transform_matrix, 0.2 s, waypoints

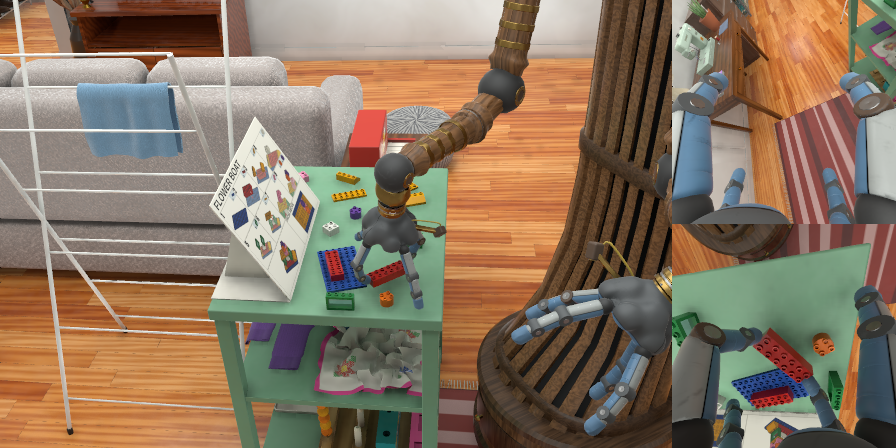R 567 -102 812, 1 -15 -99, 100 6 0, 91, tips 0 -55 179, 126 0 172, 0 55 178, -125 0 174. L 590 492 1041, 71 -27 -65, -29 -95 8, 195, tips 0 110 179, 110 0 179, 0 -110 179, -110 0 179. Base. Camera 1195 1073 1869, -33 -75 -57, -90 44 -7
right matrix: -0.063 0.998 0.007 0.567 0.987 0.064 -0.147 -0.102 -0.148 -0.002 -0.989 0.812; gripper: 0.091; thumb: 0.000 -0.055 0.179; index: 0.126 0.000 0.172; middle: 0.000 0.055 0.178; ring: -0.125 0.000 0.174
left matrix: 0.642 -0.288 0.710 0.590 -0.134 -0.955 -0.266 0.492 0.755 0.076 -0.652 1.041; gripper: 0.195; thumb: 0.000 0.110 0.179; index: 0.110 0.000 0.179; middle: 0.000 -0.110 0.179; ring: -0.110 0.000 0.179
base: 0.000 0.000 0.000

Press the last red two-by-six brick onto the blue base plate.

right matrix: -0.209 0.978 0.029 0.573 0.968 0.211 -0.135 -0.116 -0.138 0.000 -0.990 0.817; gripper: 0.076; thumb: 0.000 -0.047 0.176; index: 0.120 0.000 0.175; middle: 0.000 0.043 0.175; ring: -0.129 0.000 0.171
left matrix: 0.643 -0.288 0.710 0.590 -0.133 -0.955 -0.267 0.492 0.754 0.077 -0.652 1.041
